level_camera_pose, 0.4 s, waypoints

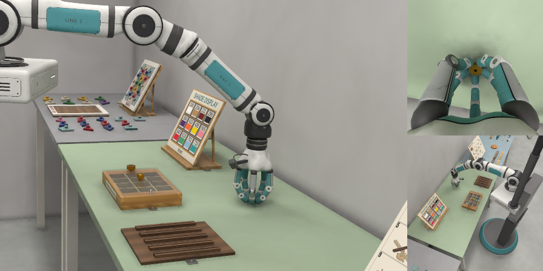R 170 517 1554, 0 100 0, 14 0 99, 23, tips 0 -19 147, 18 -6 147, 11 17 147, -12 16 147, -17 -6 146. Base. Camera 1394, 1 21 98, 100 -6 0
R543629639500600500514500599023t500500500i500500500m500500500r500500500l500500500 B500500500

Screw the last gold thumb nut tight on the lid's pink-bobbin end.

R543626639500600500514500599008t500507497i491503495m494491495r505492495l508503495 B500501500
